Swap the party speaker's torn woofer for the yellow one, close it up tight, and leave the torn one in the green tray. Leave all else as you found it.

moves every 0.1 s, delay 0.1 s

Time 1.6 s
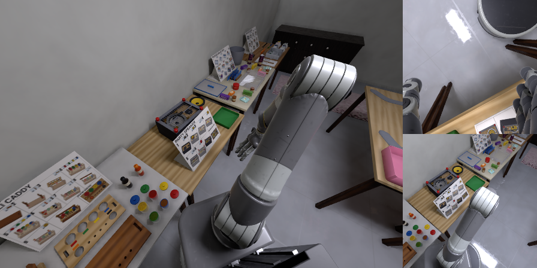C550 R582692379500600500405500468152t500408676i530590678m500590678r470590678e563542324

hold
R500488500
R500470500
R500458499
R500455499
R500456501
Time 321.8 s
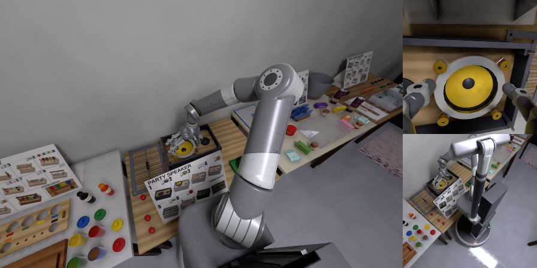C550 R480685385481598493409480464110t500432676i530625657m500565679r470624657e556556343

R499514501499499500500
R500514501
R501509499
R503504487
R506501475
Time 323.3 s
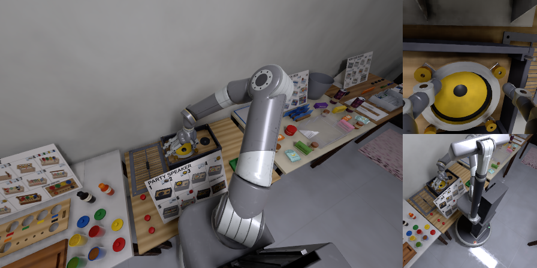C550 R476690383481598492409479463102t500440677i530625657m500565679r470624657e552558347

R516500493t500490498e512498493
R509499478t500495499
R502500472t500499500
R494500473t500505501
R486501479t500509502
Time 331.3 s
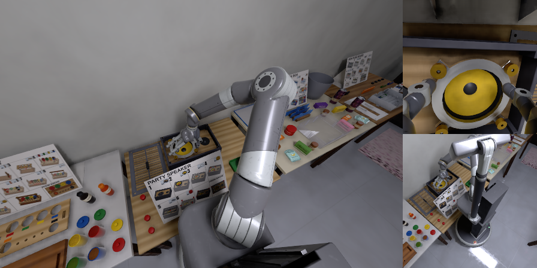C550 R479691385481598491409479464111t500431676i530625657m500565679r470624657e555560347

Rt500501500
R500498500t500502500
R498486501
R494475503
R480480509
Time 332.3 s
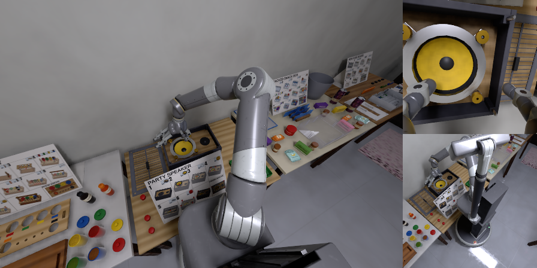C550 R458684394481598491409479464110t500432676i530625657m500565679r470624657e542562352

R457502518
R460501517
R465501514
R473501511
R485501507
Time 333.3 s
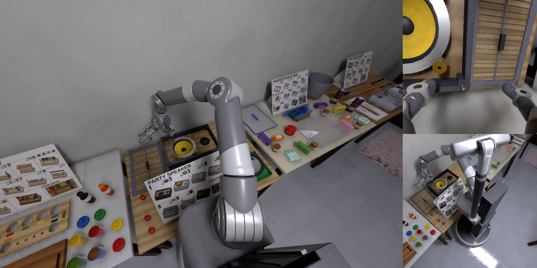C550 R435685405481598492409479464110t500432676i530625657m500565679r470624657e522575361

R501512500
R501509498
R504505486
R506502475
R502499472
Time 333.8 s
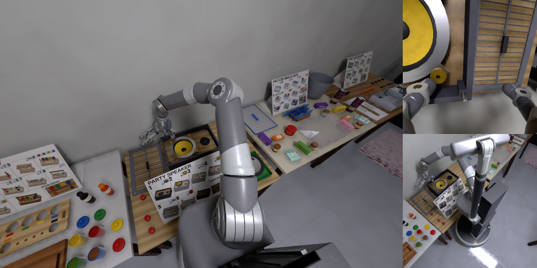C550 R436690401480598493409479464112t500430675i530625657m500565679r470624657e523575361

R493500472t500504501
R485501479t500507502e495499499
R482501489t500509502
R485501507t500508502
R490500522t500503501
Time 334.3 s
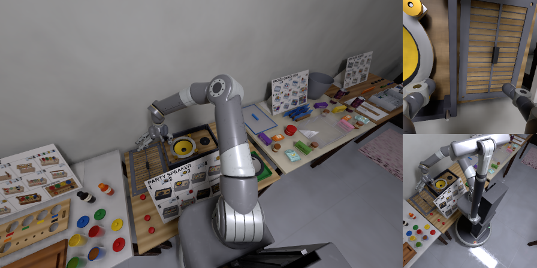C550 R431690392481598493409479464110t500432676i530625657m500565679r470624657e522571359

R499500528t500499500
R507501527t500494499
R515501521t500491499
R520501513t500488498
R517500494t500488498
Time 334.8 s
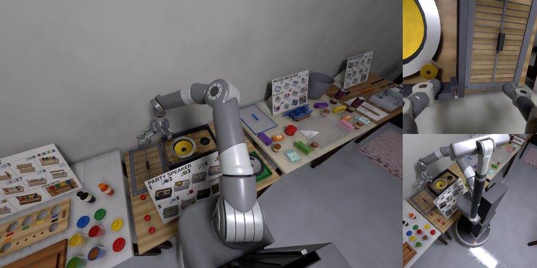C550 R433690403480598492409479464105t500437677i530625657m500565679r470624657e520577361

R509500477t500494499
R501500472t500499500
R494500474t500505501
R486500480t500509501
R482500489t500510502
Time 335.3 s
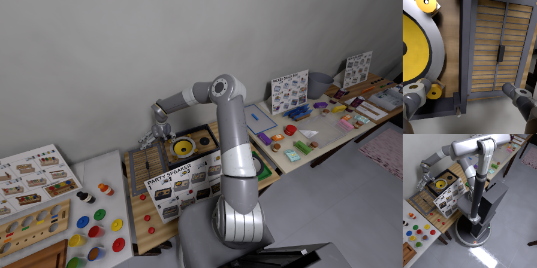C550 R435690393481598493409479464117t500425675i530625657m500565679r470624657e523571359

R484501506t500510501
R491501523t500505501e494517508
R499500529t500499500
R507500527
R514501520t500491499
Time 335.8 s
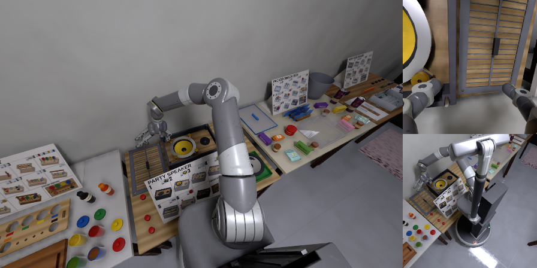C550 R430690400480598492409479464101t500441676i530625657m500565679r470624657e519575361

R519501512t500488499
R517501494t500488499
R510500478
R501499472t500499500
R493500474t500504500
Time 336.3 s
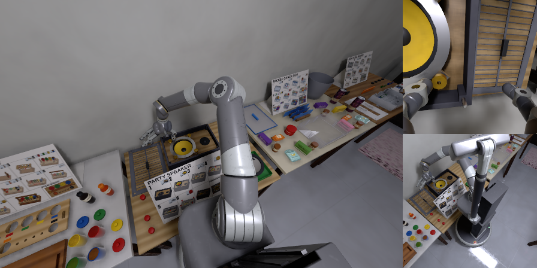C550 R436690400480598493409479464116t500426675i530625657m500565679r470624657e524574360

R486501480t500508501
R482500489t500510501
R484500506t500510502
R490501523
R499500529t500501500
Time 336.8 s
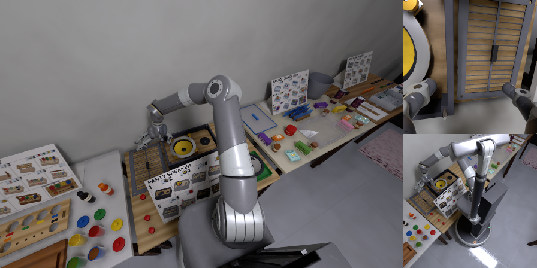C550 R431690393481598493409479465109t500433676i530625657m500565679r470624657e520572359

R507500527t500496500e505512507
R514501521t500492499
R519501513t500488499
R517501494t500488499
R510500477t500493499
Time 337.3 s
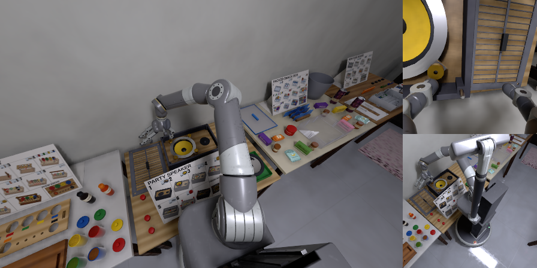C550 R434691404480598492409479464107t500435676i530625657m500565679r470624657e521577362

R501499472t500499500
R493500474t500504500
R486500480t500508501
R482500488t500510501
R484500506t500510501
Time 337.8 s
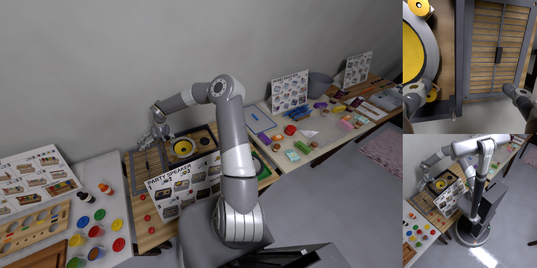C550 R434690392481598493409479465116t500426675i530625657m500565679r470624657e522571359

R490501523t500505501
R498500529t500500501
R507500527t500495500
R515501521t500491500
R519501515t500488499
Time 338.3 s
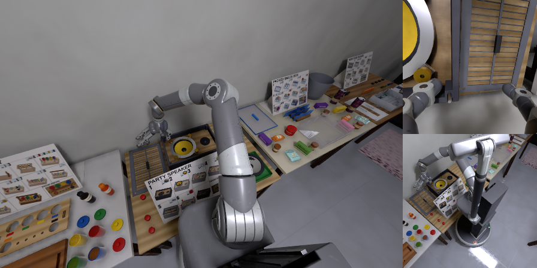C550 R431690402480598492409479464102t500441677i530625657m500565679r470624657e519576361

R513500506t500488499
Rt500495499
R499500500t500500499
Rt500502500
R501500498t500502500
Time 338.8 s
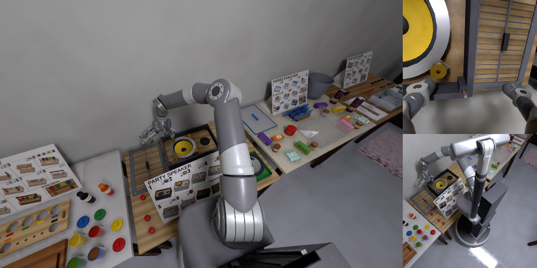C550 R435691405480598492409479464111t500431676i530625657m500565679r470624657e522577362

R503500487e507495498
R505500476e510489495
R502499472e505488494
R493500472t500505501
R485501479t500508501
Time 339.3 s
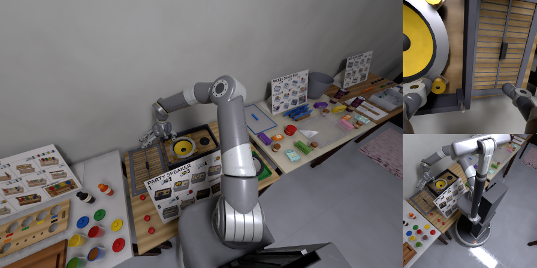C550 R436690396481598493409480464117t500426675i530625657m500565679r470624657e524573360

R482502488t500510502
R485501507t500509502
R491500522t500503501
R499500528t500498500
R507501526t500494499
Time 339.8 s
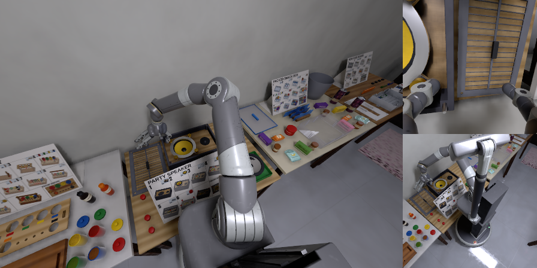C550 R429690397480598492409479464103t500439677i530625657m500565679r470624657e519574360

R514501521t500491499
R520501513t500488498
R517501493t500489498
R509500477t500495499
R500499472t500500501
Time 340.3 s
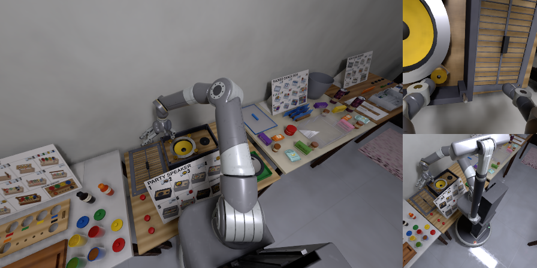C550 R436691401480598493409479464114t500429675i530625657m500565679r470624657e522576361

R493500474t500505501e500493496
R486501480t500509502
R483501489t500511502
R484500506t500510501
R490501523t500505501
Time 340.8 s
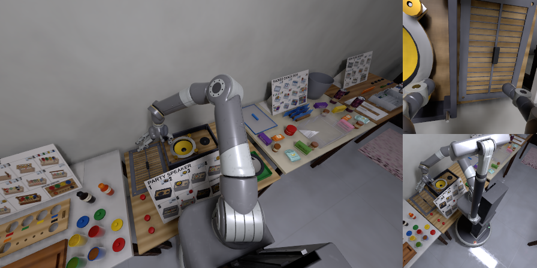C550 R431690392481598493409479464110t500432676i530625657m500565679r470624657e521571359

R499500528t500499500
R507501526
R514501521t500491499
R519501513t500488499
R517501494t500489498
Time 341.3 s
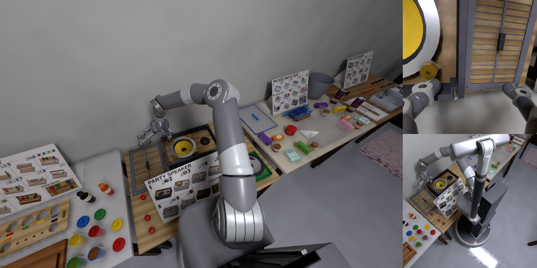C550 R433690404480598492409479464105t500437677i530625657m500565679r470624657e520577362

R510500477
R501499472t500500499
R493500474t500504501
R486501480t500508502
R482501488t500510502e491503501
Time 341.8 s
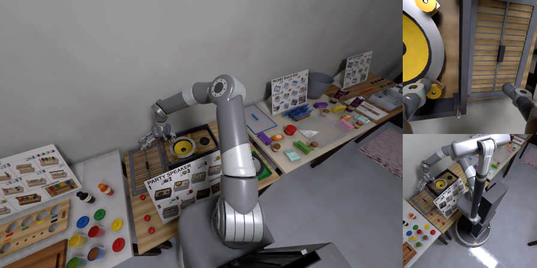C550 R435690393481598493409480464118t500424674i530625657m500565679r470624657e523571359

R484501506t500511502e492510505
R491501523t500505501e493516508
R498499530t500501500
R505499530t500496500
R514502521t500491499
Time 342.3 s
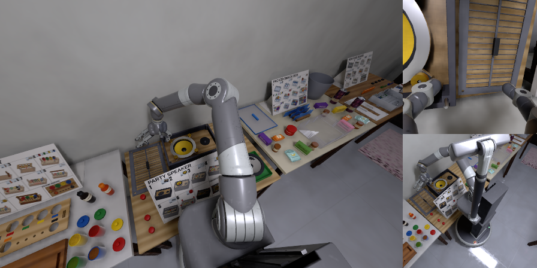C550 R430690399480598492409479465101t500441676i530625657m500565679r470624657e519576361

R520500513t500488499
R517500494t500489499
R509500478
R500500472t500499500
R493501473
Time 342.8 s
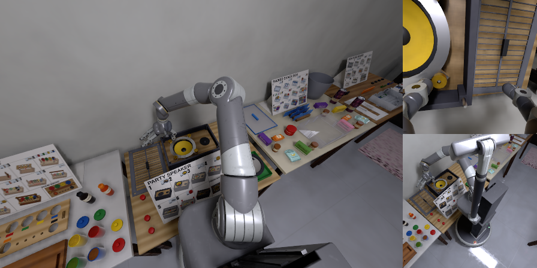C550 R437691398480598493409479464117t500425675i530625657m500565679r470624657e524574360

R486501480t500508501
R482501488t500511502
R485500507t500510501
R491500523
R498500529t500501500
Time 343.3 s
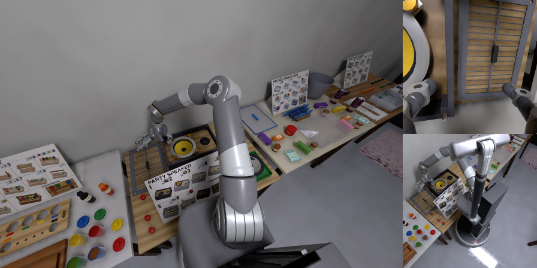C550 R431691392481598492409479465109t500433676i530625657m500565679r470624657e520572360

R507501527t500495500
R514501521t500491500
R518500515t500487499e512504503
R513500506t500488499
Rt500494499
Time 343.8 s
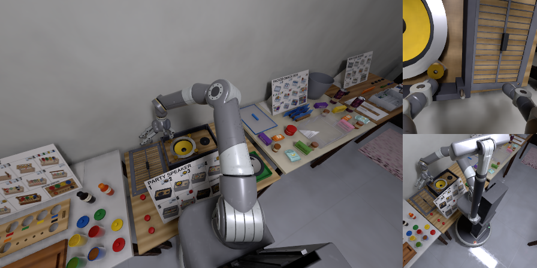C550 R434691404480598492409479464109t500433676i530625657m500565679r470624657e521577362

Rt500500499
Rt500502500
R500498500
R500487499
R502477496t500501500
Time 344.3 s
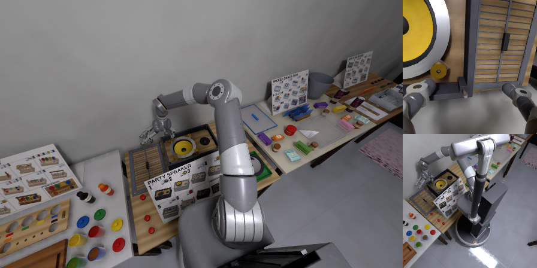C550 R435690404480598492409479464111t500431676i530625657m500565679r470624657e522577362

R508480482
R513490467
R516498460
R516501459e517480488
R516502460e515483488
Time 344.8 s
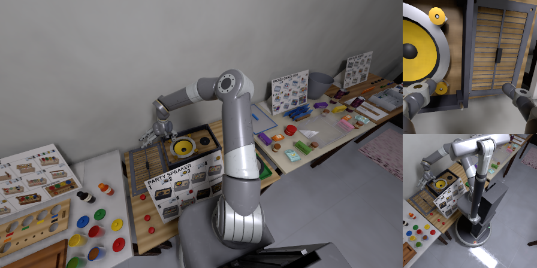C550 R441683390480598493409479464110t500432676i530625657m500565679r470624657e528566356

R515502463
R513502469
R510502475
R506501486
hold
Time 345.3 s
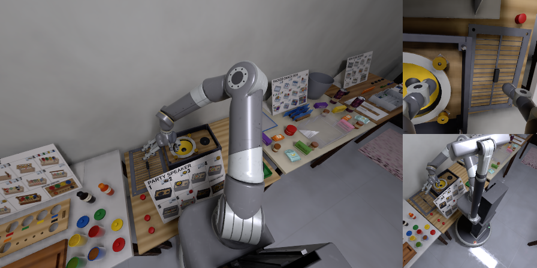C550 R447684373480598493409479464110t500432676i530625657m500565679r470624657e534557349

hold
hold
R500508500
R500515500
R499516500500499499500
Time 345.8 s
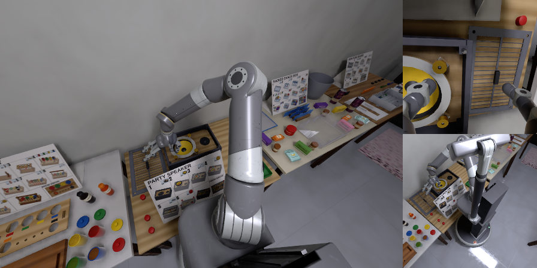C550 R447687373480598493409479464110t500432676i530625657m500565679r470624657e533557350

R501512498
R504506487500500500500
R507502476
R502500472
R494501472t500505501
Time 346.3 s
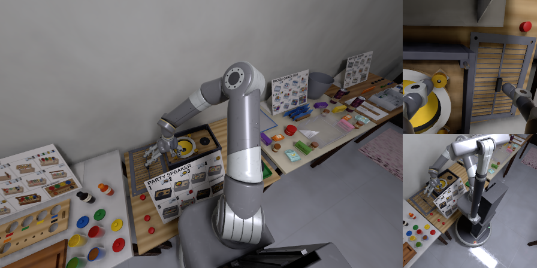C550 R449691368481598493409480463114t500428675i530625657m500565679r470624657e532557349

R485501479t500509502
R482501489t500511502
R485500508t500509502e496509508
R491500523t500503501e503514512
R499500528t500498500
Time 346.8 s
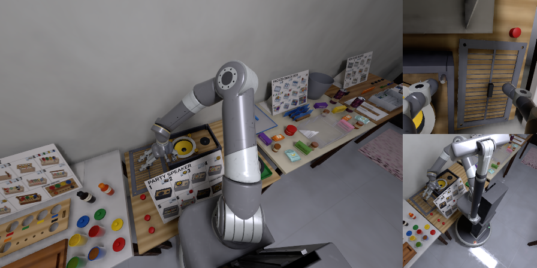C550 R443691362482598492409480464105t500437676i530625657m500565679r470624657e527556349

R506500527t500493499
R514501520t500489499
R518500514t500487499
R512500505t500489498
R503500502t500497499
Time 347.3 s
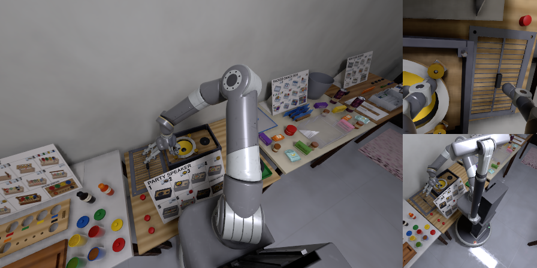C550 R447691372481598492409479464111t500431676i530625657m500565679r470624657e531560352

Rt500501500
R500500500t500503501
R501499500t500507501m500497500
R500495500500500499500t500513500m500489499
R499491500501500498500t500511500m500489500
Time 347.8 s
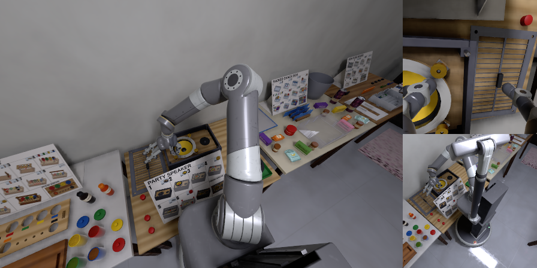C550 R447691372481598492409480464107t500434676i530625657m500564678r470624657e532560352

R499488499501500498500t500508500m500488500
R501486499501500497500t500505500m500488500
R503487500501498497500t500505500m500488500
R504489500501496497500t500506500m500488500
R506492500501494498500t500508500m500488500
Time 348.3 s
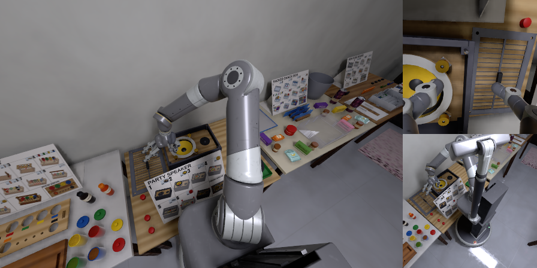C550 R448684372486599494409485461077t500445676i530625657m500545678r470624657e530555348

R507495500501494498500t500511500m500488500
R507497500501494498500t500512500m500488500
R507497499501494498500t500512500m500495500
R507498499501494498500t500512500m500495500
R507499499501494498500t500512500m500496500
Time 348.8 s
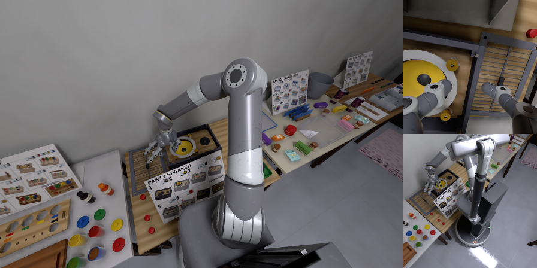C550 R452682372490599495414489451047t500460676i530625657m500530678r470624657e531553346

R507499499501494498500t500502499m500496499
R507499500501494498500t500505498i500496503m500490497r500497503
R507499500501494498500t500502500i500500501m500499500r500501500
R507500499501494498500t500506499i500499501m500495499r500499502
R507500499501494499500t500509498i500495504m500491497r500493506
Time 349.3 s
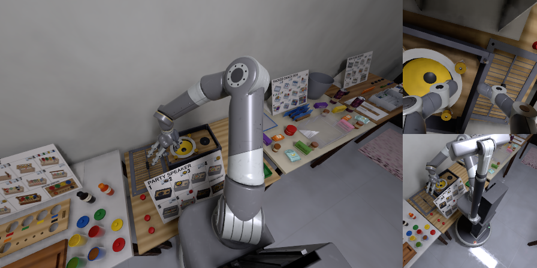C550 R456681372494600496420493441032t500468675i530623658m500523677r470624657e532552345

R507501500501494499500t500499500i500501499m500502500r500500499
R507503500501494498500t500500501m500506502r500504496
R507506499502494498500m500508503r500507494
R505508499502495498500
R504510499502496498500r500505496e497504504
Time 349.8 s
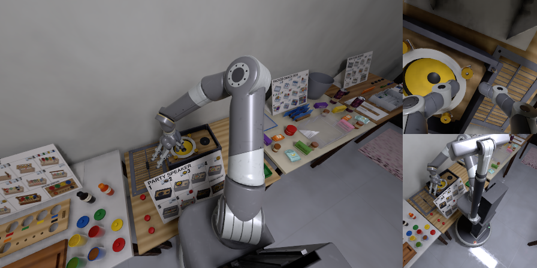C550 R460683371497600498427496432031t500471676i530624657m500525678r470622660e532551344

R503511500502498498500r500502498
R501509500
R500505499501500499500
hold
Rr500503497
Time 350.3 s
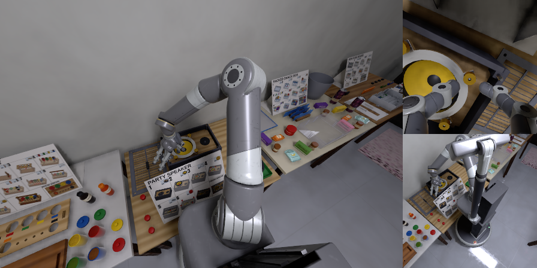C550 R461687371500600500429500430031t500471676i530624657m500526678r470623659e530553346

hold
R500501500
R500509500
R500516500
R500517500
R500513500
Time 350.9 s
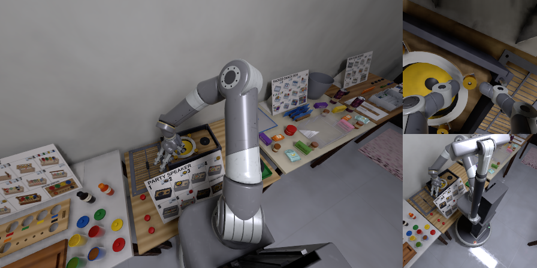C550 R461692371500600500429500430031t500471676i530624657m500526678r470622659e529555347

R500507499
hold
hold
Rt500505500m500495500r500502498
R500501500
Rm500495500
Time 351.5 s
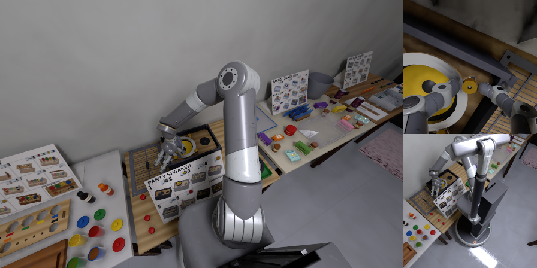C550 R461695371500600500429500430029t500472676i530624657m500524678r470622659e528556349

Rt500504500m500495500r500503497
Rt500504500m500500499
Rt500505499i500500501m500491497r500503497
Rt500516493i500496504m500473488r500500499
Rt500527487i500493506m500457477r500497503
